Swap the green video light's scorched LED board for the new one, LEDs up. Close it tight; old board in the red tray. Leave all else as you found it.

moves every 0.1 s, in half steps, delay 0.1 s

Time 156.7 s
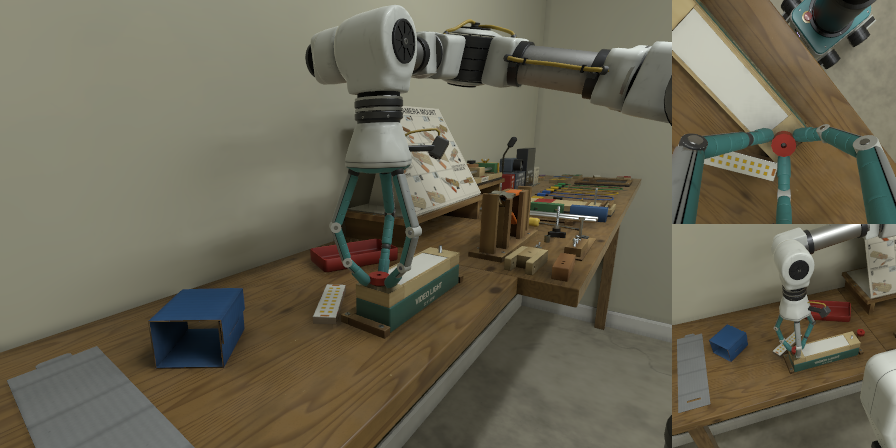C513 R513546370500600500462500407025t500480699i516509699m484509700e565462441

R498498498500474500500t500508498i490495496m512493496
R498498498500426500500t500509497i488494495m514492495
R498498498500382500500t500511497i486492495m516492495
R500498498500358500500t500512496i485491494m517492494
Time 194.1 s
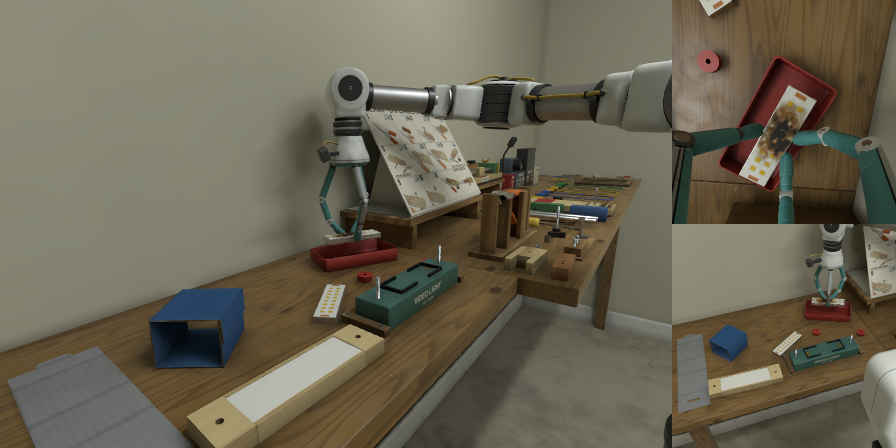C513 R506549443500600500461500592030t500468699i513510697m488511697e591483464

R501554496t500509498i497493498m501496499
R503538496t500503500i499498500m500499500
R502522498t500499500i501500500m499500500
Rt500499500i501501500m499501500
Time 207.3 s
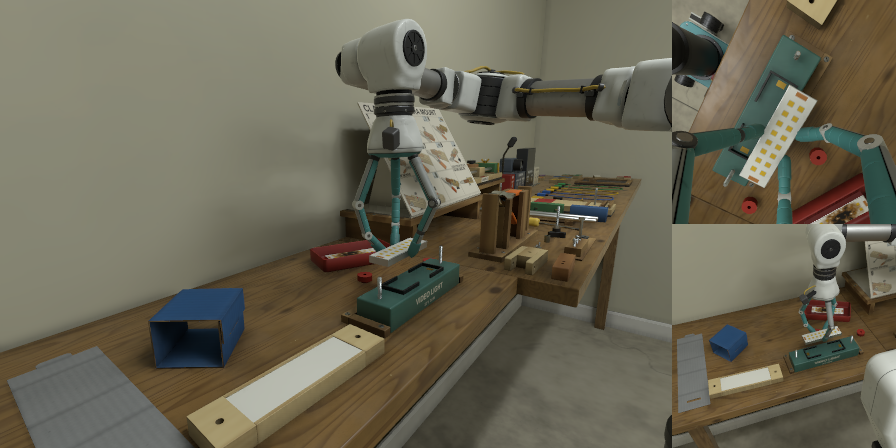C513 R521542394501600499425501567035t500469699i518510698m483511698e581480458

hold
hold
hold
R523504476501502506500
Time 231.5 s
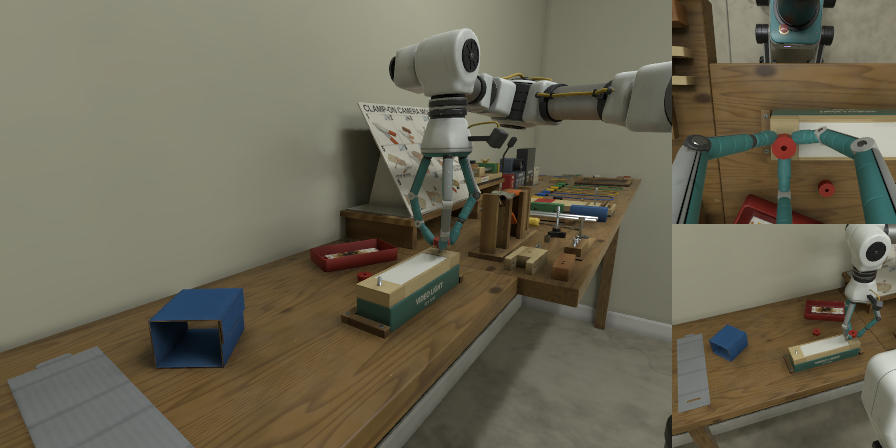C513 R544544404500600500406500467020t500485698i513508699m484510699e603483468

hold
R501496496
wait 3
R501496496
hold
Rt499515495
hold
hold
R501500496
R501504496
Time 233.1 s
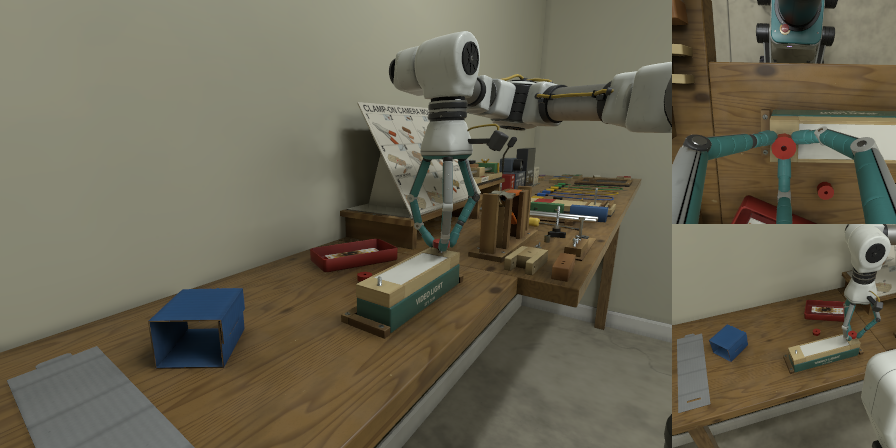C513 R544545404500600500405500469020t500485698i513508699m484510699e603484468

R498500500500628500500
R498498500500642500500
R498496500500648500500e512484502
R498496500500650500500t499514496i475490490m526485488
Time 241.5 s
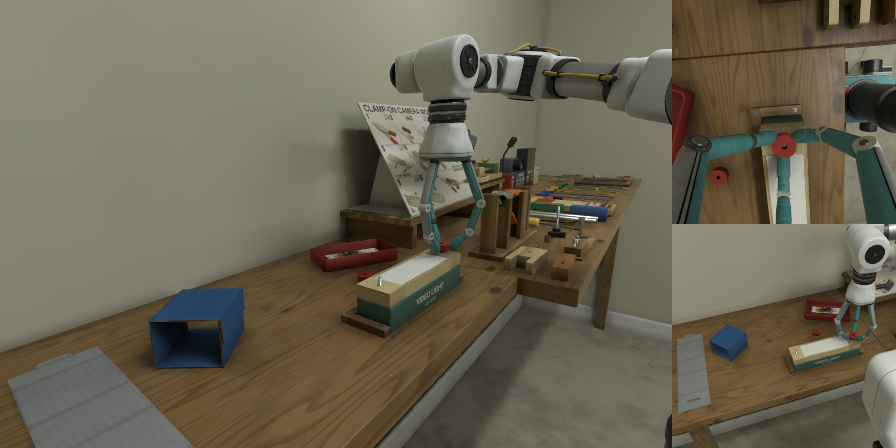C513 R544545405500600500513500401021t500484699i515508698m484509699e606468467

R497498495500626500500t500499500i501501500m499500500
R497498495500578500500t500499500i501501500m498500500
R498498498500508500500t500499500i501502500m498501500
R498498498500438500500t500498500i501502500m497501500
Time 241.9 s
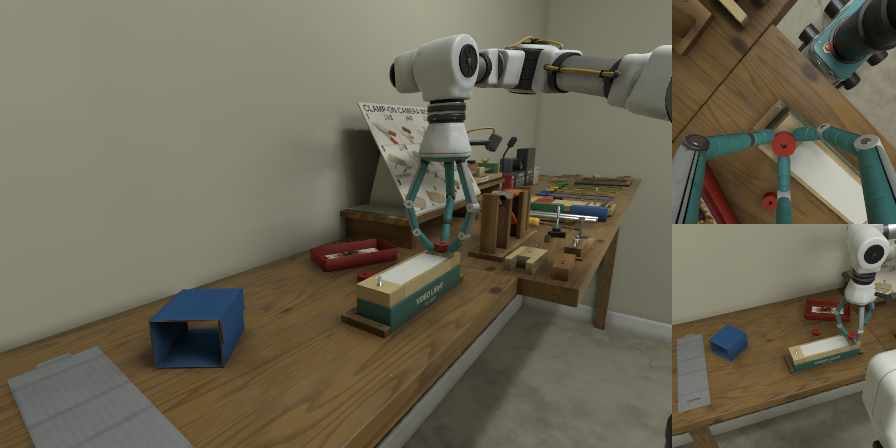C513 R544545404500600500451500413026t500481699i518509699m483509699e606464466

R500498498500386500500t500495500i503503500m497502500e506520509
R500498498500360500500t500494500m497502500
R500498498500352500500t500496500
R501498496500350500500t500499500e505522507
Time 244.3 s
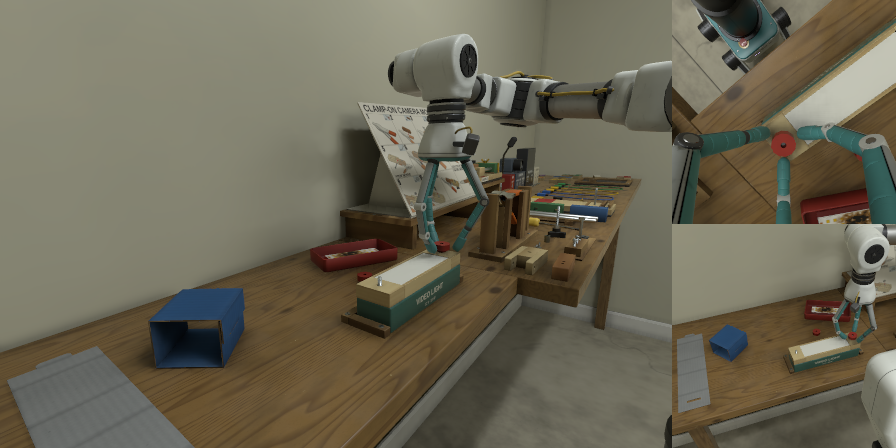C513 R544545405500600500406500534036t500475699i521512699m479512700e604482468

R498498498500376500500t500505500i497498500m504498500e502512500
R499498496500422500500t500505500i497498500m504497500
Ri497498500
Rt500499500i497498500
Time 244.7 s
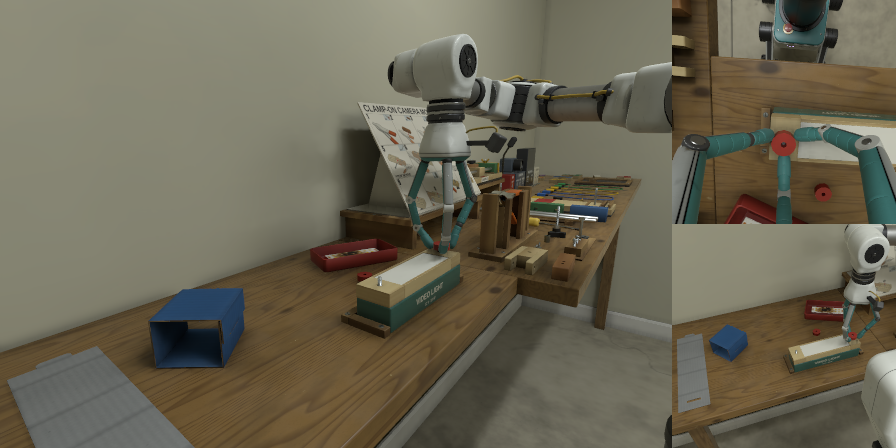C513 R544545404500600500408500460025t500481700i517510699m484509700e603484468

Rt500505498i496498499m505497498
Rt500512496i488493496m515492495
R500498498502500500500t500520493i480488491m523488490
R500498498t500521493i478487490m525487489
R500498498502526500500m524486489
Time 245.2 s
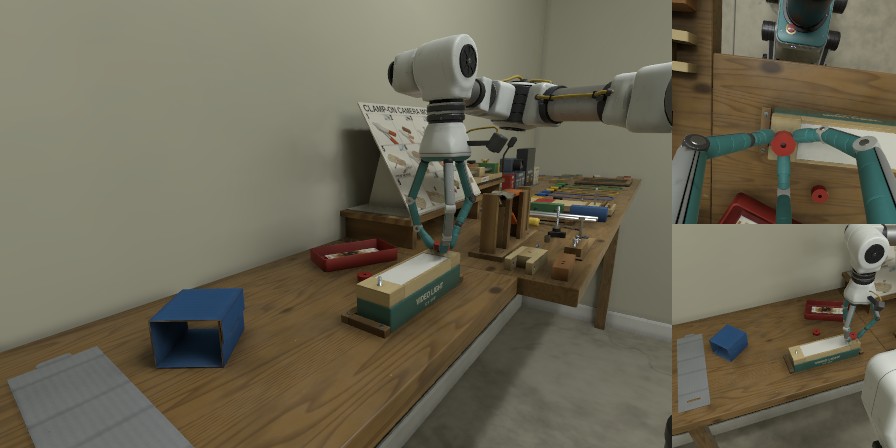C513 R544545404500600500409500458022t500482699i515509699m486508699e603484468

R500498498500572500500t500519494
R500498498500614500500i477488491e510490502
R501498496500640500500i477489491m523484490
R501498496500648500500
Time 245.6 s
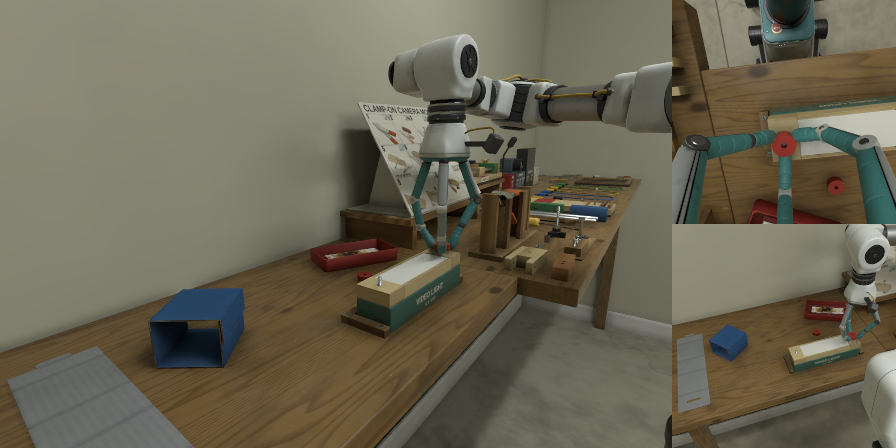C513 R544545405500600500401500489021t500483699i516507699m487509699e603483468

R501498496500650500500t500512496i483494494m515488493e510486502
R501498496500650500500t500513496i482493494m517487493
R501498496500650500500t500514496i481492493m518486492
R500498498500652500500t500515495i481490492m520486491
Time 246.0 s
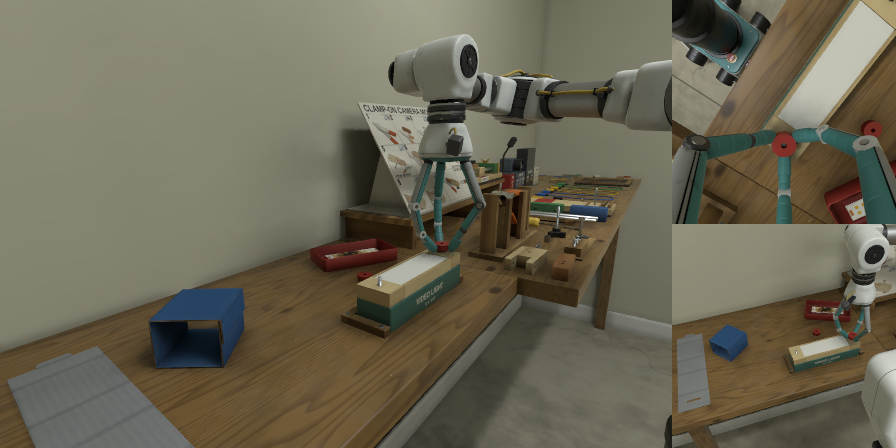C513 R544545404500600500420500560021t500483699i515508699m486509699e604481468

R500498498500652500500t500516495i479489492m521485491e512486502
R500498498500652500500i479490492
R501498496500650500500t500517494i478490491m522484490
R501498496502650500500
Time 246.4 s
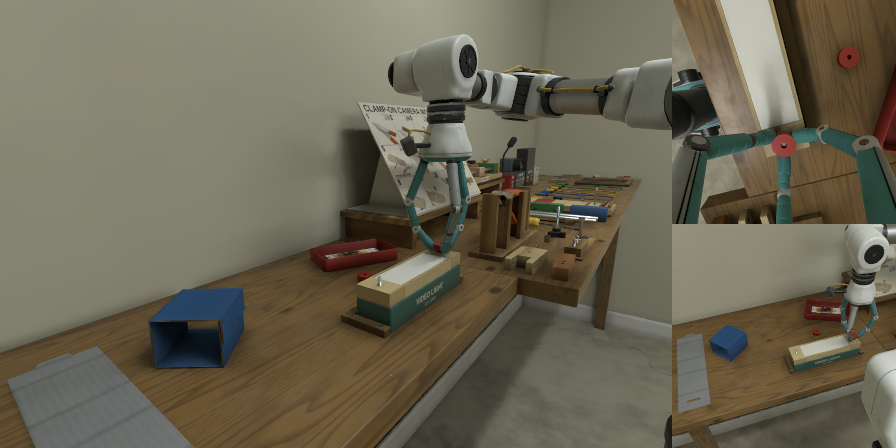C513 R544545404500600500506500600021t500483699i515508699m486509699e604478468

R501498496502650500500e510482502
R501498496500650500500t500518494i477489491m523484489
R501498496500652502500
R501498496500652500500e514482503
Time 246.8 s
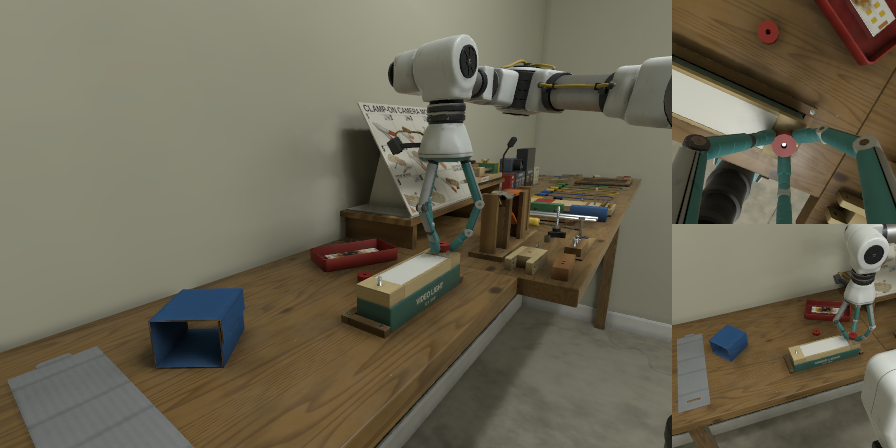C513 R544545404500600500580500560021t500483699i515508699m486508699e605475468

R501498496500652500500
R501498496500650500500
R501498496500650500500
R501498496500650500500e509478498
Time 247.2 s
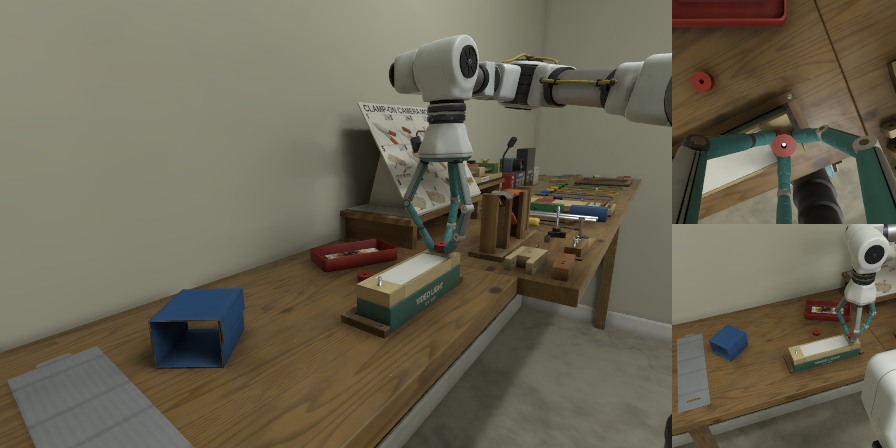C513 R544545405500600500599500487021t500483699i515508699m486508699e606472468

R501498496500652500500
R501498496500652500500
R501498496500652500500
R500498498500650500500t500509497i488495496m512492495
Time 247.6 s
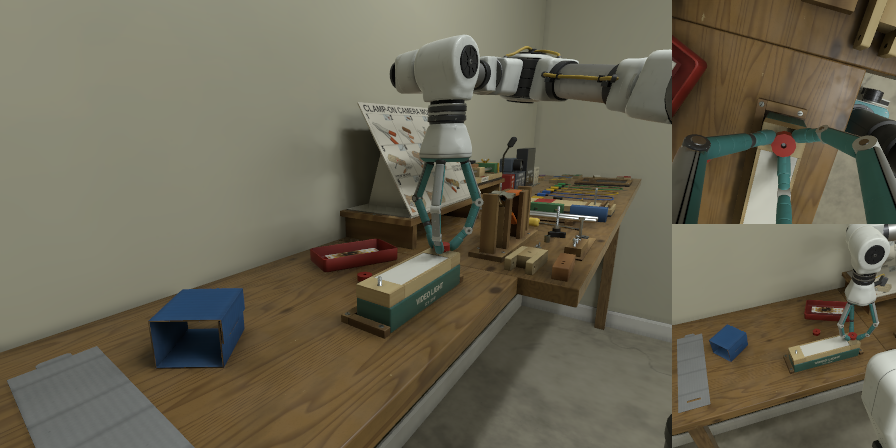C513 R544546404500600500544500410021t500483699i515508699m486508699e606469467

R498498498500650500500t500499500i500500501m501500500e507478495
R498498498500624500500i501500500m499500500
R500498498500578500500t500499500i501500500m499500500
R500500498500510500500t500498500i501501499m498500500
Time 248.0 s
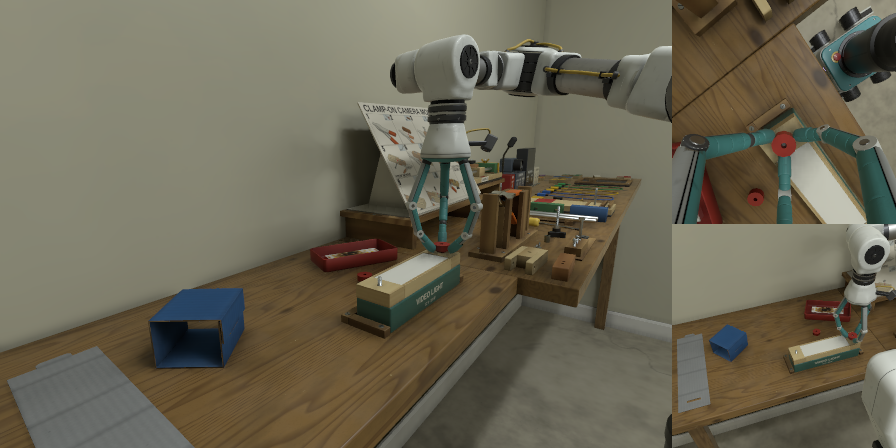C513 R544545404500600500470500404024t500482699i516509699m485510699e607465466

R500498498500438500500t500497500i501502500m498500500
R500498498500388500500t500497500i503503500m496501500
R501498496500360500500i502501500m496502500e499522504
R499498496502352500500t500498500i502501500
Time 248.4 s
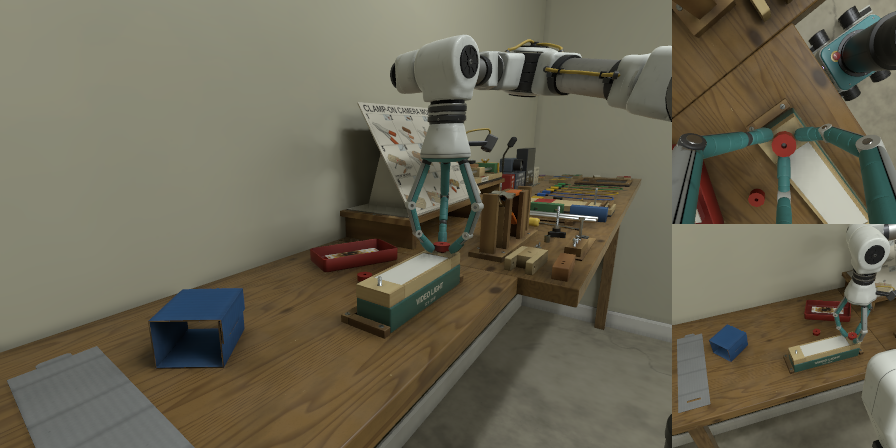C513 R544546405500600500479500402030t500478699i518511699m482510700e607466467

R499498496502350500500
R501498496502350500500
R500498498500350500500t500499501e503522505
R500498498500350500500i501501501
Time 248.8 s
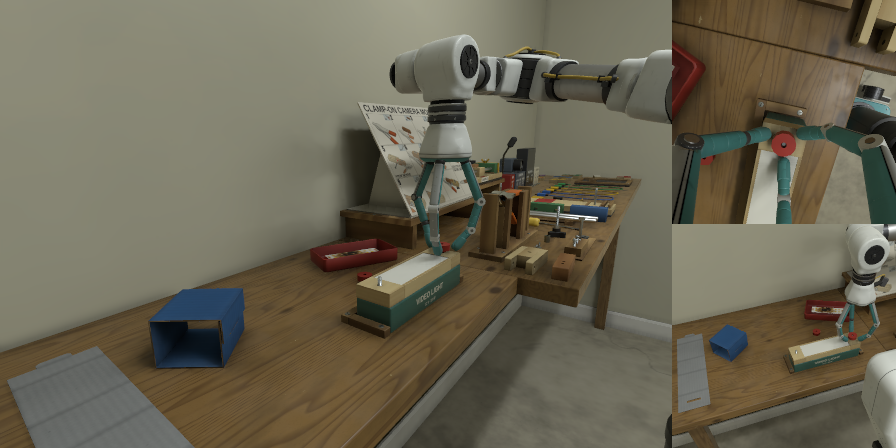C513 R544546404500600500560500420034t500477699i520511699m479512700e606470467

R500498498500350500500
R500498498502348500500
R501498496502348500500e503518505
R501500496502348500500
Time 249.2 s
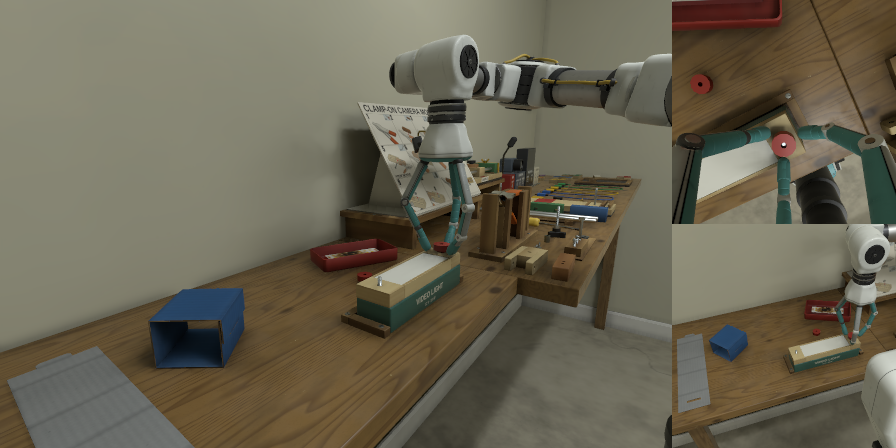C513 R544545405500600500600500495036t500476700i521512700m479512700e606473468

R499498496500350500500
R498498498500350500500
R500498498500350500500e504520503
R500498498500350500500
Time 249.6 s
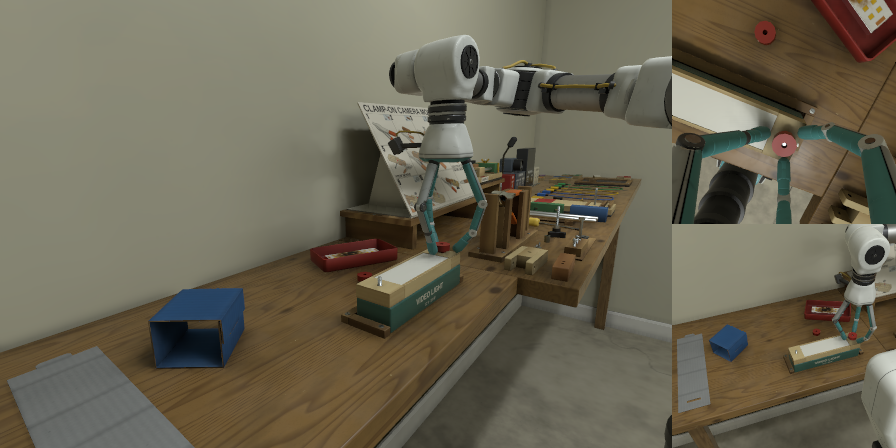C513 R544546404500600500568500574036t500476700i521512700m479512700e605477468

R501498496500350500500
R501498496500350500500e502512500
R500498498502348500500
R500498498502348500500
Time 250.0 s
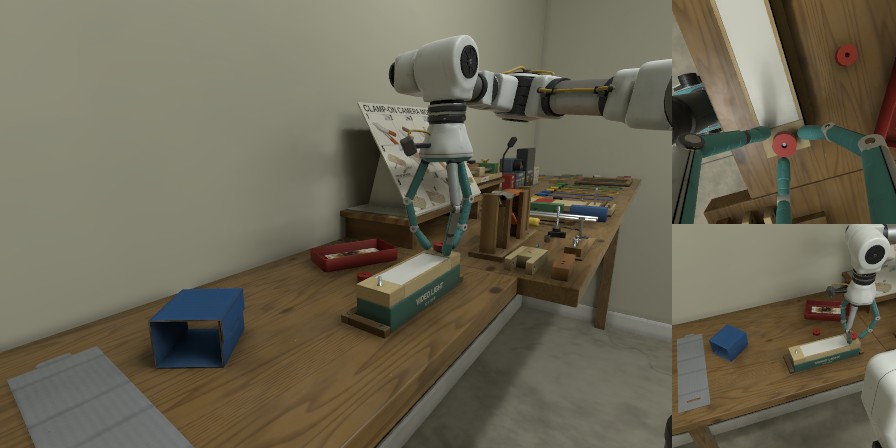C513 R544546404500600500487500599036t500476700i521512700m479512700e605479468

R501498496502348500500
R499498496500350500500
R499498496500350498500e502512502
R500498498500350498500t500506500i495497500m505498500
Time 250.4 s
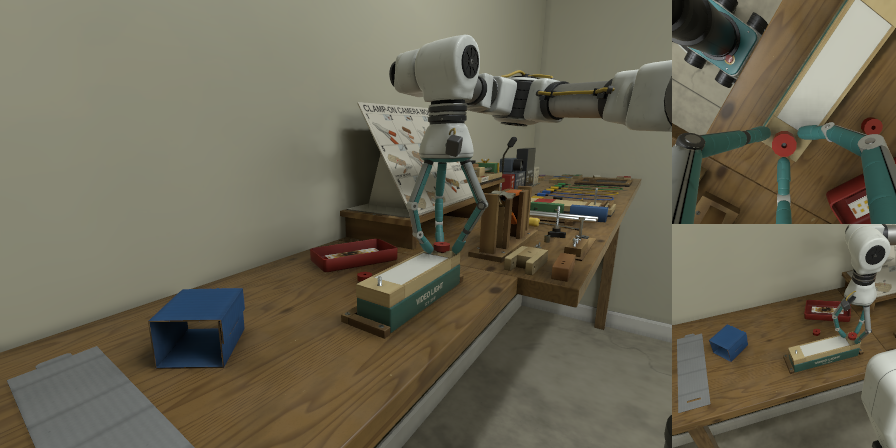C513 R544546404499600500415499553036t500476700i521512700m479512700e604482468

R500498498500350500500
R500498498500376500500t500506500i495497500m505497500
R500498498500422500500t500502499i498499499m501499499
Rt500508497i490494496m510494496
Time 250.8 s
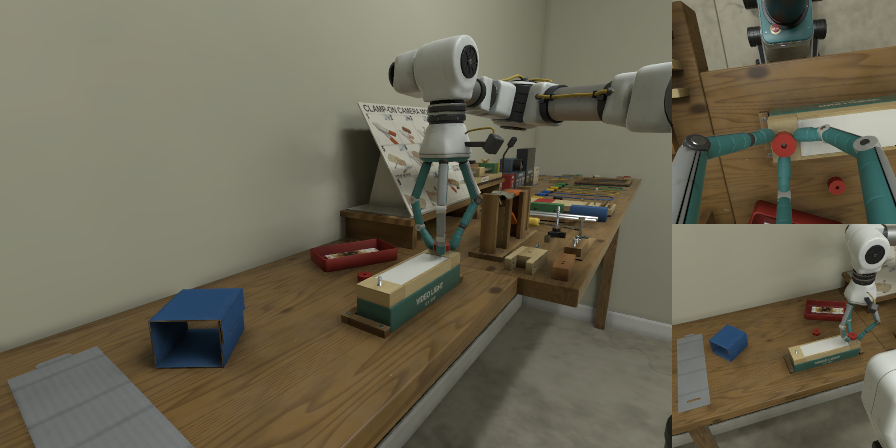C513 R544546404500600500404500472026t500482700i517510700m483510700e604484469

Rt500514495i483489493m517491494
Ri483489493m517491494
hold
Ri484489494
hold
R498498498
hold
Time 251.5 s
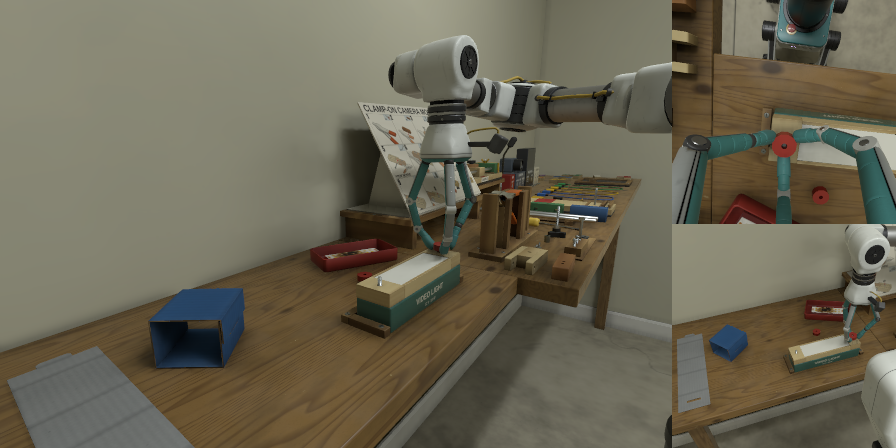C513 R544546404500600500409500458022t500483699i515509699m485508699e604485469

hold
R498498498502548500500
R498498498502596500500e506488501
R498498498500634500500t500513496i482490493m516491494
R498498498500646500500
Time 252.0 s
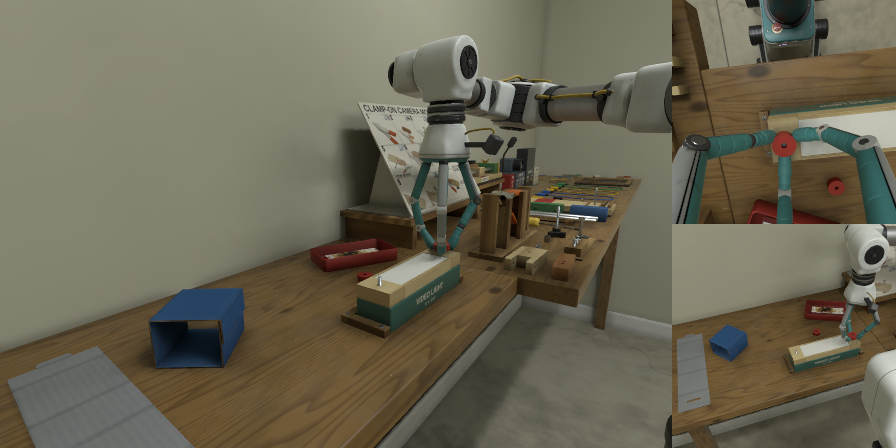C513 R544546405500600500401500489022t500483699i516508699m486509699e603484468

R498498498500650500500t500514495i480491493m516489494e510486502
R498498498500650500500t500515495
R499498496500650502500t500517494i477489491m518488492
R501498496500650502500t500515495i481490492m516489493
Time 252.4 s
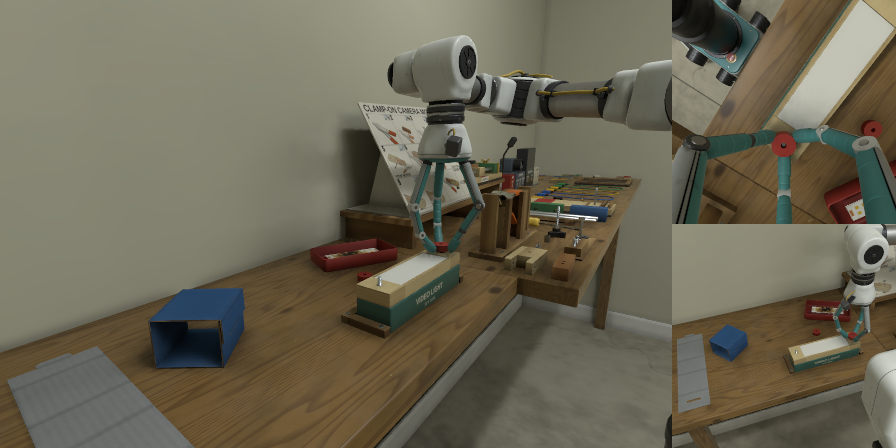C513 R544546405500600500427500568021t500483699i515509699m486509699e604481468

R501498496500652500500t500514496i483490494m515490494e510486502
R501498496500652500500t500513496i484490494m514490494
R500498498500652500500
R500498498500650500500i482489493m515489494e508486500
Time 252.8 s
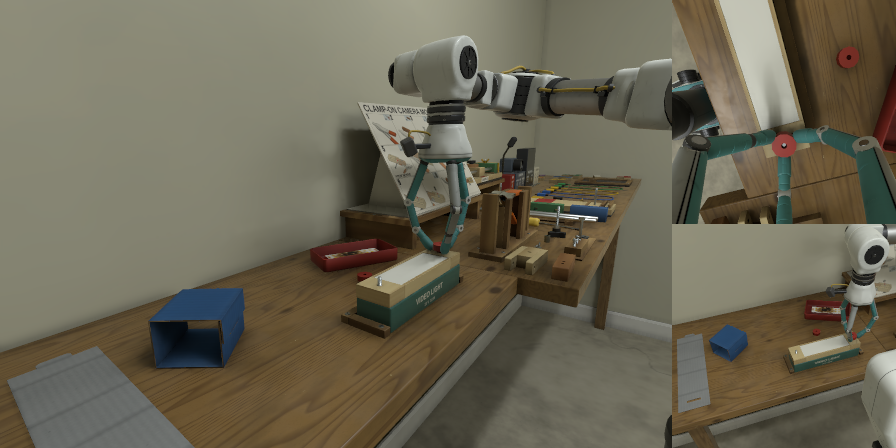C513 R544546405500600500506500600021t500483699i515509699m486509699e604479468

R500498498500650500500i483490493m514490494
R499498496500650500500i483491494
R501498496500652500500e508484500
R501498496500652500500
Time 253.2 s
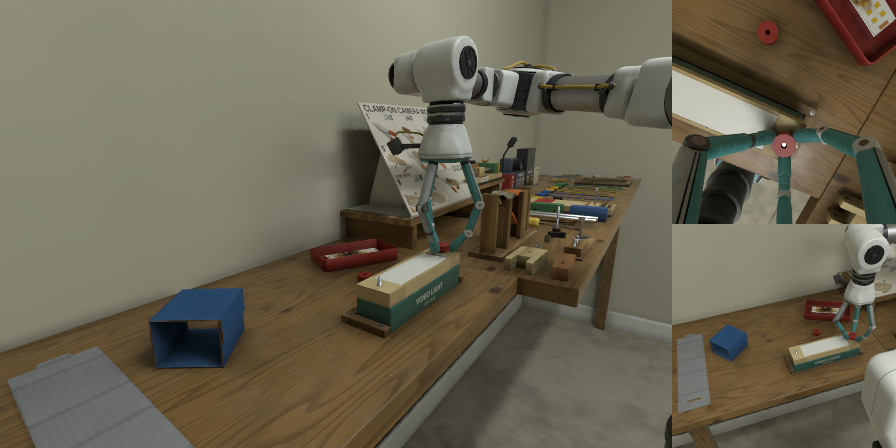C513 R544546405500600500580500560021t500483699i515509699m486509699e605477468

R501498496500650500500
R500498498500650500500e509478498
R500496498500650500500i484490494
R500496498500652500500m513489495
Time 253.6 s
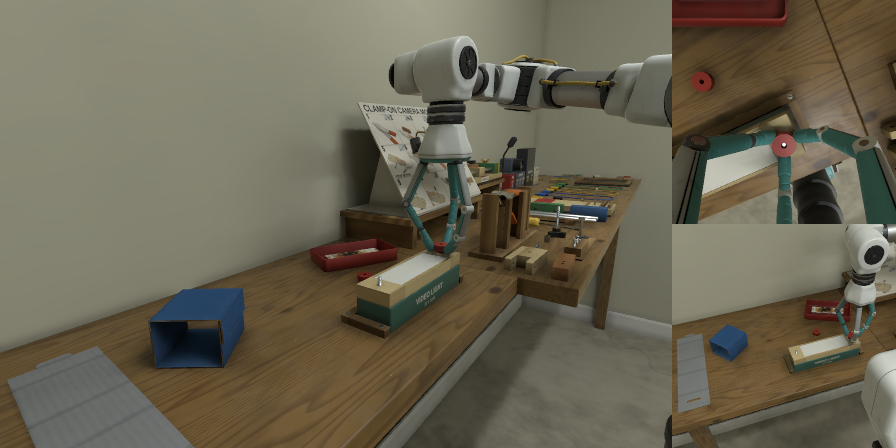C513 R544546405500600500597500477021t500483699i515509699m486509699e605473468

R501496496500652500500i483489493m515489494
R501498496500652500500i484490493m514489494
R499498496500650500500i483489493m515489494e507478497
R499496496500650500500t500510497i488493496m511492496
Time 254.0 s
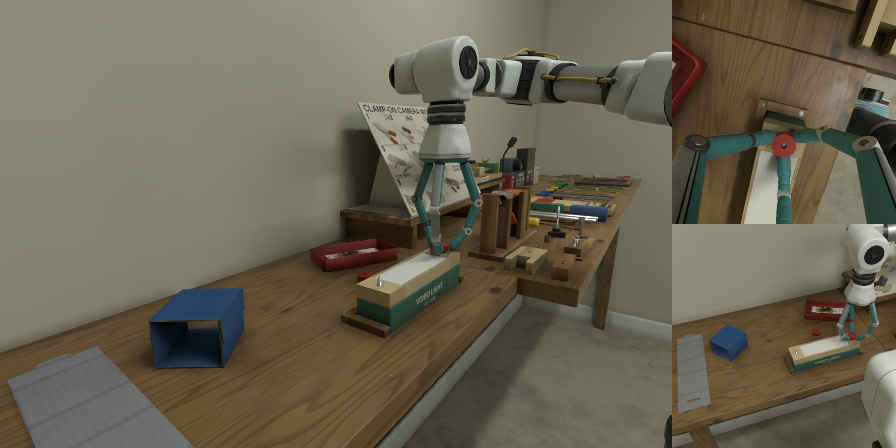C513 R544546405500600500544500410021t500483699i515509699m485509699e606470467

R500496498500650500500t500503499i496498499m503497499
R500496498500644500500t500499500i500501500m499500500
R500498498500602500500t500499500i501501500m499501500
R500498498500548500500t500498500i501501500m498501500
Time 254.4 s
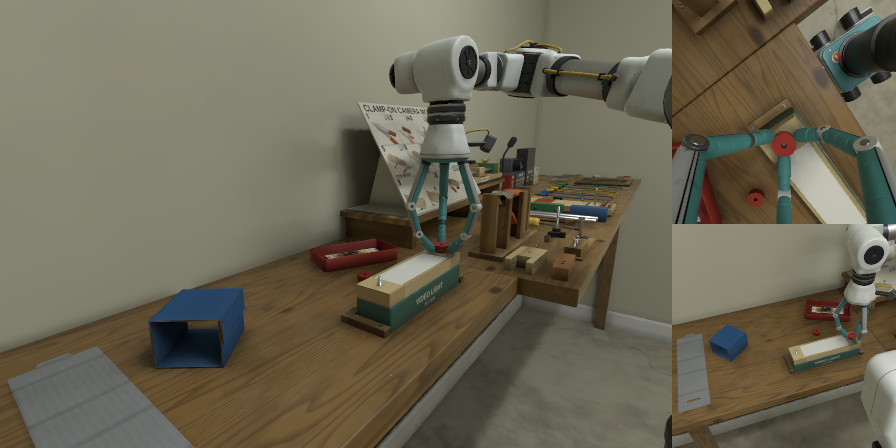C513 R544546405500600500462500408025t500482699i517510700m484510699e606466467

R500498498500472500500t500498500i502501500m498500500
R500498498500410500500t500497500i503502500m496501500e501512506
R501498496500370500500t500497500i503502500
R499498496500354500500t500497500
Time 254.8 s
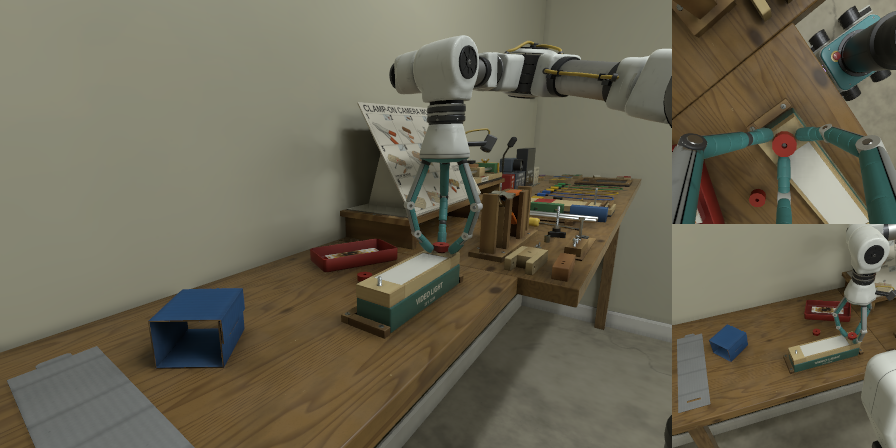C513 R544546405500600500478500402031t500479699i519511700m481511699e607466467

R499498496502350500500m499501500
R498498498502348500500i501500500e501518504
R500498498502348500500
R501498496500348500500m499500500
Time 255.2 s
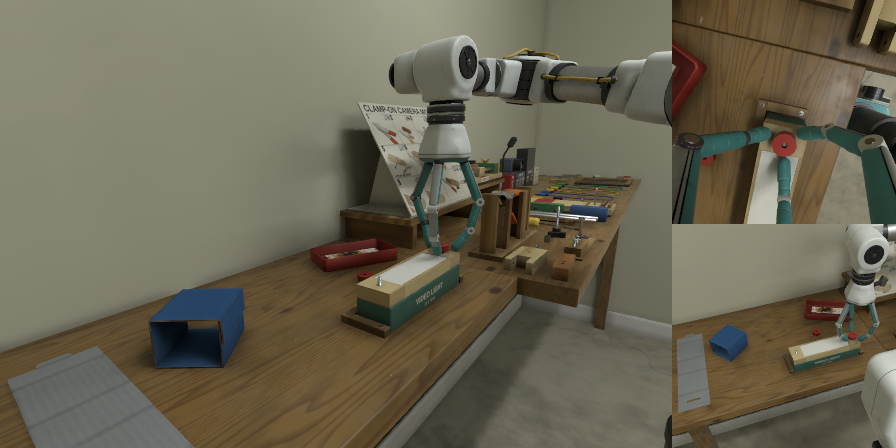C513 R544546405500600500561500420035t500476699i521512700m480512699e606470467

R501498496500348500500
R500500498500348500500
R500498498502348500500e505516505
R500498498502348500500
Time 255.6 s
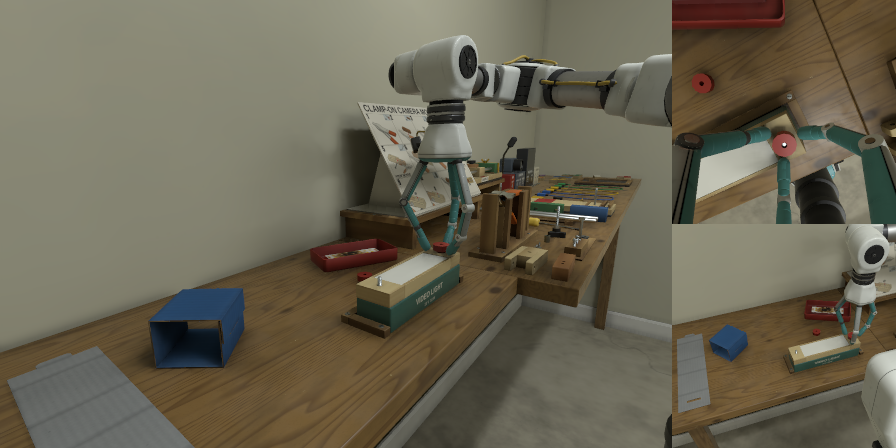C513 R544546405500600500600500496035t500476699i521512700m479512699e605474468

R501498496502348500500
R499498496500348500500
R501498496500350498500e503520505
R500498498500350500500
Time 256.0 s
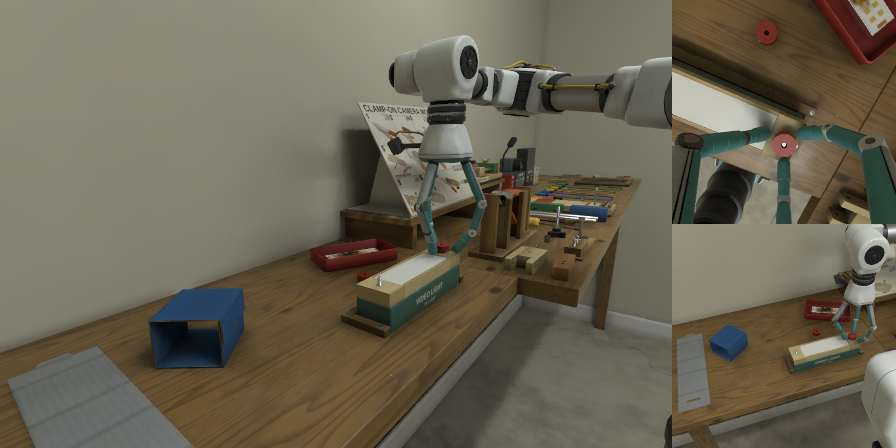C513 R544546405500600500566500575035t500476699i521512700m479512699e605476468

R501498496500348500500
R501500496500348500500e506514503
R498498498502348500500
R498498498502348500500t500502500i497498500m502499500
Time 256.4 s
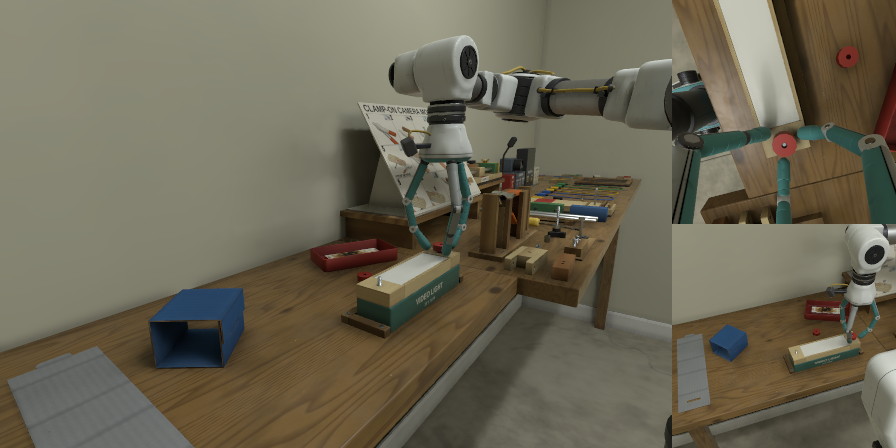C513 R544546405500600500485500599035t500476699i521512700m479512699e604479468

R501498496500348500500t500504500i495497500m504498500
R501498496500356498500
R500498498500398498500t500504500i495497500m504498500
R500498498500444500500t500504500m504498500
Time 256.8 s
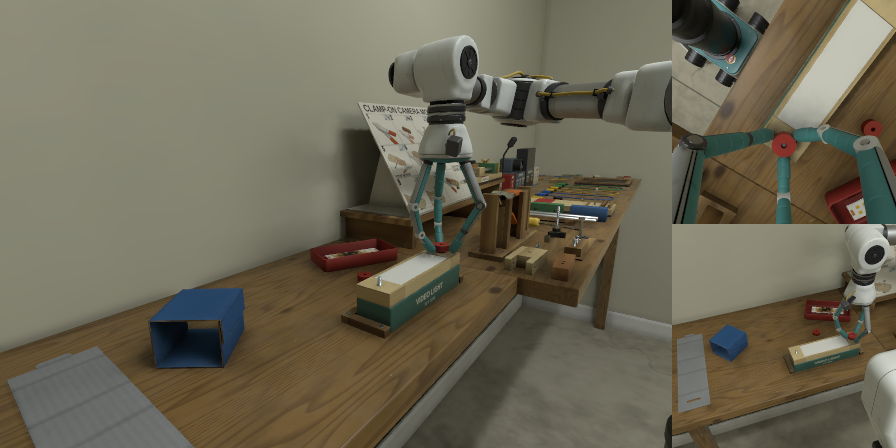C513 R544546405500600500415500553027t500480699i516510700m482510699e604482468

R501498496500480500500i500499499m504498500
Rt500503499i494495497m505497498
Rt500510497i485489494m514492495
Rt500512496i482488493m516491493
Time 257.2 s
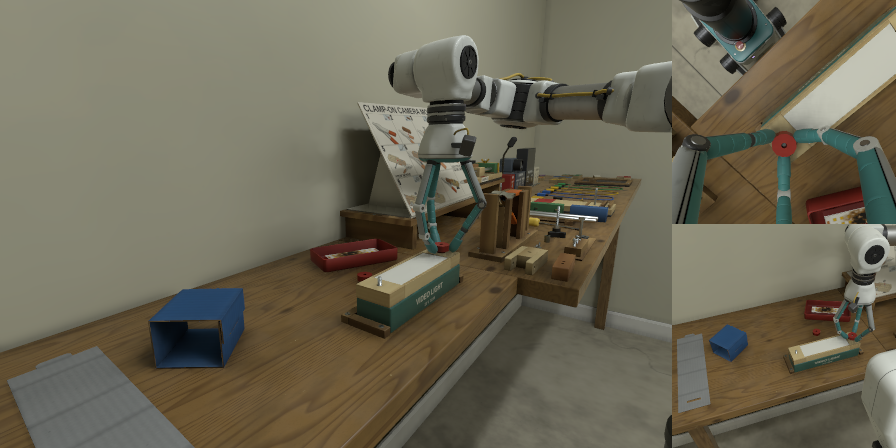C513 R544546405500600500408500540023t500482699i515510699m484509699e604483468

R500498498500526500500e508494502
R500498498500568500500i484488494
R500496498500608500500
R500496498500630500500m514490495
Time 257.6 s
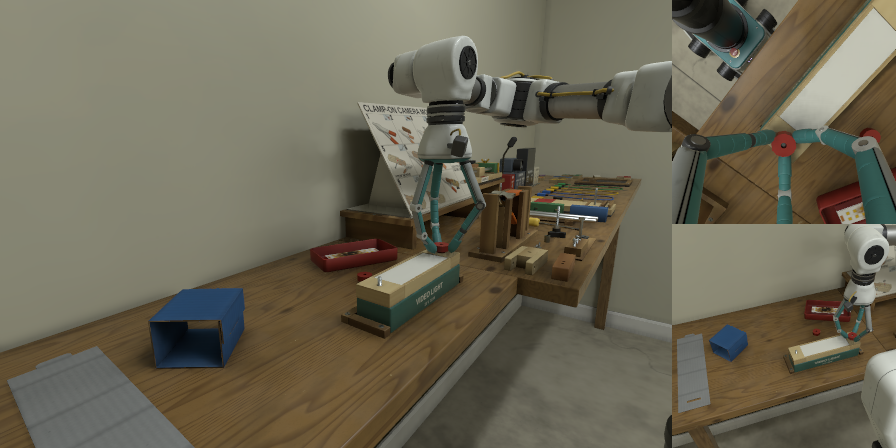C513 R544546405500600500419500559021t500483699i514509699m486509699e604482468

R498498498500638500500e510486502
R499498496500642500500
R499496496502642500500
R499498496500642500500
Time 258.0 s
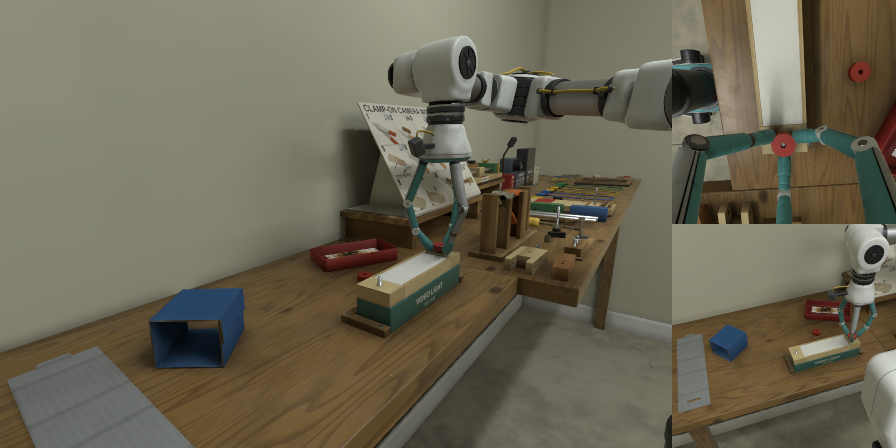C513 R544546405500600500485500599021t500483699i514509699m485509699e604480468

R499498496500640500500e508482500
R499498496500642500500
R499496496502642500500t500513495i481489492m516488492
R499498496500642500500i483489493m515489493
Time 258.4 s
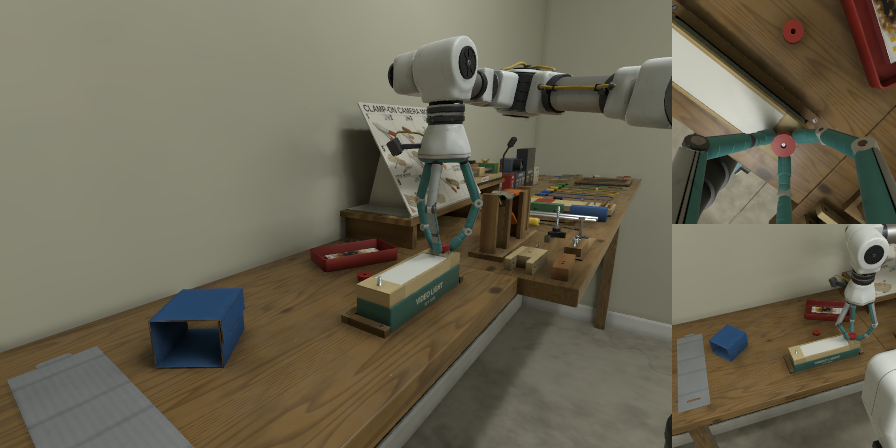C513 R544546405500600500562500578021t500483699i514509699m485509699e605477468

R498496498500640500500t500514495i480487492m518487492
R500496498500640500500t500515495i478485490m520486491e510486500
R498496498500640500500t500516495i477485490m521485491
R499496496502642500500t500511497i485489494m514489494
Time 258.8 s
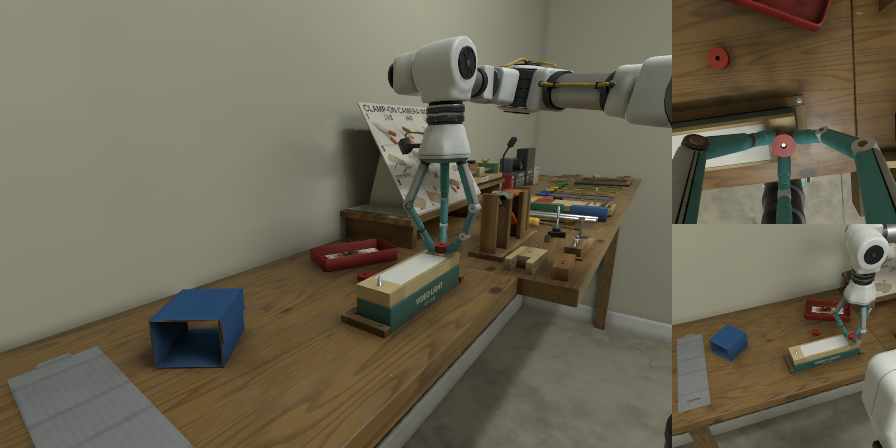C513 R544546405500600500600500508021t500483698i514509699m485509699e605475468

R499496496502642500500e508480500
R501496496500642500500t500513496i482487492m516488493
R498496498500642502500t500515495i479487491m519487492
R500496498500642502500t500514495i482488492m516488493e514484501
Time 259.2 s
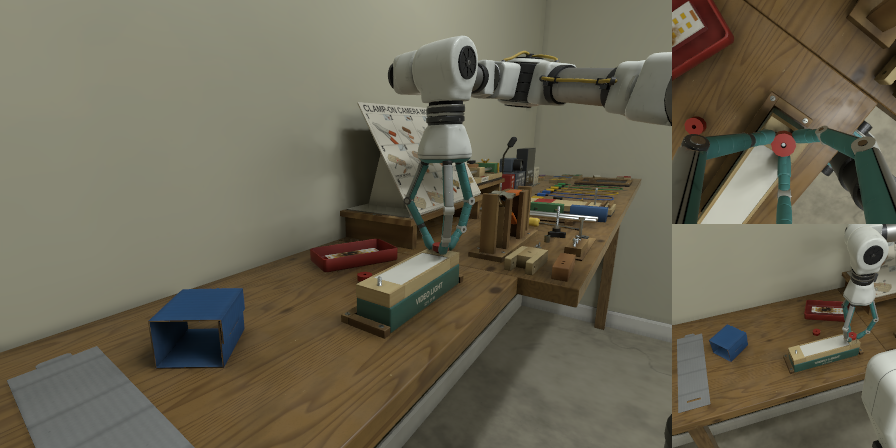C513 R544546405500600500574500433021t500483698i514509699m486509699e605471467

R500496498500636500500t500512496i484490493m513489494
R501496496500624500500i484490494
R501496496500616500500e508480500
R501496496500610500500
